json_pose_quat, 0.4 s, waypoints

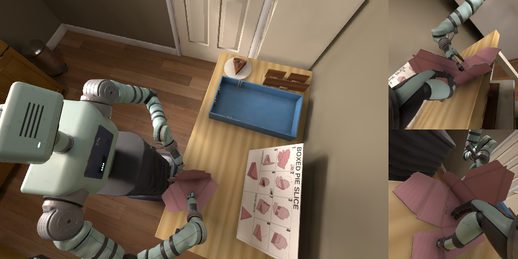R 439 -154 14, 0 1 -100, -23 97 1, 56, tips 14 5 105, 18 74 105, 4 74 105. L 364 20 42, 20 -22 -95, -63 72 -30, 0, tips 27 -66 79, 24 -91 102, 4 -34 54. Base. Camera 505 -107 971, -10 33 -94, 99 11 -6
{"right": {"position": [0.439, -0.154, 0.014], "rotation": [0.000, -0.115, 0.993, 0.005], "gripper": 0.056, "thumb": [0.014, 0.005, 0.105], "index": [0.018, 0.074, 0.105], "middle": [0.004, 0.074, 0.105]}, "left": {"position": [0.364, 0.020, 0.042], "rotation": [0.052, -0.350, 0.925, -0.141], "gripper": 0.000, "thumb": [0.027, -0.066, 0.079], "index": [0.024, -0.091, 0.102], "middle": [0.004, -0.034, 0.054]}, "base": [0.000, 0.000, 0.000]}

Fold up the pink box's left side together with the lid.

{"right": {"position": [0.438, -0.155, 0.008], "rotation": [-0.002, -0.117, 0.993, 0.006], "gripper": 0.053, "thumb": [0.011, 0.009, 0.104], "index": [0.017, 0.074, 0.105], "middle": [0.004, 0.076, 0.106]}, "left": {"position": [0.372, -0.019, 0.034], "rotation": [0.028, -0.349, 0.934, -0.075], "thumb": [0.028, -0.065, 0.080], "index": [0.025, -0.092, 0.101]}}
